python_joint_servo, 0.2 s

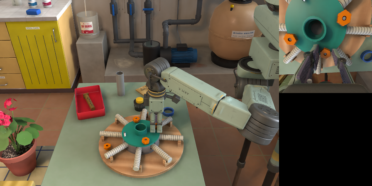R joints -80 103 73 117 71 98 142, 612 136 86, 0 0 -100, -3 -100 0, 36. Torso joints 608. Base. Camera 626 929 775, 5 -83 -56, -100 -4 -2
arm.servo_j([-1.401, 1.801, 1.280, 2.038, 1.234, 1.718, 2.472])
arm.gripper.move(0.036)
torso.move(0.608)
base.move(0.000, 0.000, 0.000)

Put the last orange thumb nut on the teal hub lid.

arm.servo_j([-1.400, 1.808, 1.269, 2.031, 1.224, 1.726, 2.475])
arm.gripper.move(0.041)
